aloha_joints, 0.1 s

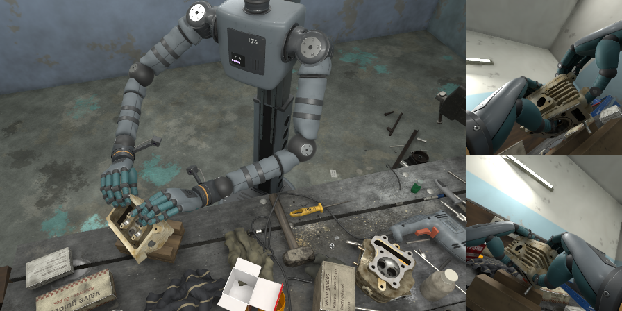R joints 52 36 -72 66 -146 -31 -143, 615 -59 136, 58 68 -44, 40 24 89, 53, tips 16 11 124, 21 85 126, 4 74 125, -12 80 122, -28 79 109. L joints 36 16 -54 69 -109 -34 144, 634 15 133, 91 -31 -29, -27 10 -96, 65, tips 17 -9 125, 22 -100 126, 4 -79 125, -12 -89 121, -26 -96 107. Torso joints 770. Camera 840 424 823, -54 -37 -76, -53 85 -4
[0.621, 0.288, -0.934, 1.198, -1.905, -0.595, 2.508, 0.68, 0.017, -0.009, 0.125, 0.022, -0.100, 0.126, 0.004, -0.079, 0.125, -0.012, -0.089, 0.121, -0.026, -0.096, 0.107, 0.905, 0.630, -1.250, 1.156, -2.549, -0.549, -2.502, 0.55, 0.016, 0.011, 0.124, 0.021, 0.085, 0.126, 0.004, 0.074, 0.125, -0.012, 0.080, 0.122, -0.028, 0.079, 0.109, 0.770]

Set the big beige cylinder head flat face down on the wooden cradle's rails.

[0.629, 0.290, -0.956, 1.171, -1.928, -0.631, 2.549, 0.52, 0.016, -0.044, 0.120, 0.022, -0.084, 0.129, 0.003, -0.076, 0.125, -0.012, -0.090, 0.122, -0.027, -0.094, 0.107, 0.882, 0.608, -1.241, 1.121, -2.548, -0.597, -2.519, 0.39, 0.017, 0.042, 0.118, 0.022, 0.071, 0.125, 0.003, 0.070, 0.124, -0.012, 0.077, 0.121, -0.028, 0.079, 0.109, 0.771]
